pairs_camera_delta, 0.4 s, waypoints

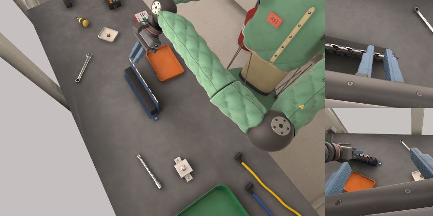R -125 -526 736, -41 91 2, -87 -39 31, 110. L -110 -200 775, -55 62 56, -51 -78 37, 20. Camera 775, -5 -39 -92

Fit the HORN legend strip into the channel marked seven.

R: position x=+1 y=-1 z=+0 rotation rx=+0.0 ry=-0.1 rz=+0.0 | L: position x=+38 y=-50 z=-55
